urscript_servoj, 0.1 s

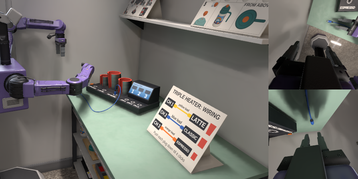R joints 87 19 95 76 98 65 -61, 564 99 88, 0 73 -69, -100 -1 -2, 30. L joints 170 19 17 88 12 -105 49, 475 254 293, 0 0 -100, 0 -100 0, 94. Torso joints 628. Base. Camera -178 -1626 688, 56 76 -32, 82 -57 6
servoj([1.5260, 0.3352, 1.6567, 1.3212, 1.7113, 1.1381, -1.0654]) # right
rq_move(174) # right
servoj([2.9599, 0.3277, 0.2929, 1.5385, 0.2163, -1.8384, 0.8468]) # left
rq_move(0) # left
set_torso([0.628])
set_base([0.000, 0.000, 0.0000])

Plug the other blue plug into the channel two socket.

servoj([1.5107, 0.3281, 1.6589, 1.3101, 1.7198, 1.1335, -1.0692]) # right
